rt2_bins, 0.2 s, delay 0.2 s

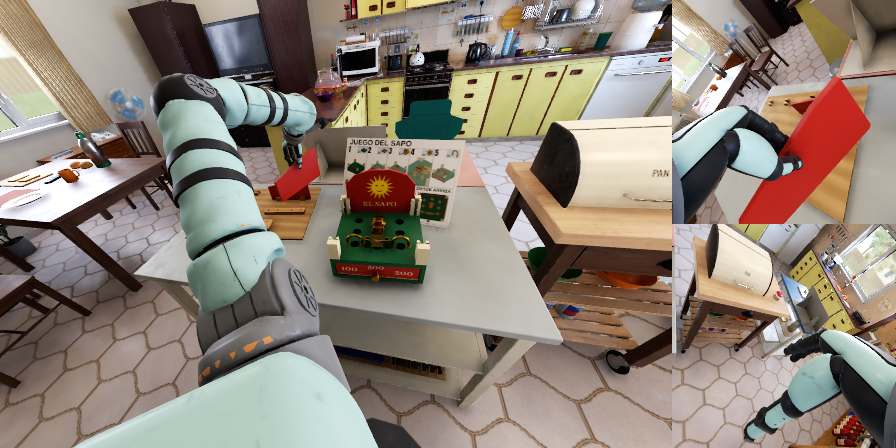R 444 -120 534, 0 0 -100, 100 0 0, 81, tips 13 -10 103, 18 89 104, 3 90 105. L 255 775 270, 4 2 -100, 33 -94 0, 3, tips 15 -32 105, 17 -47 105, 4 -46 105. Base. Head 64 36. Camera 98 80 574, 27 72 -63, 89 -44 -12

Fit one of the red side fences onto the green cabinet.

0 128 128 128 128 128 128 0 128 128 128 128 128 128 128 128 128 128 128 128 128 128 128 255 127 128 128 128 128 128 128 128 128 162 93 140 128 128
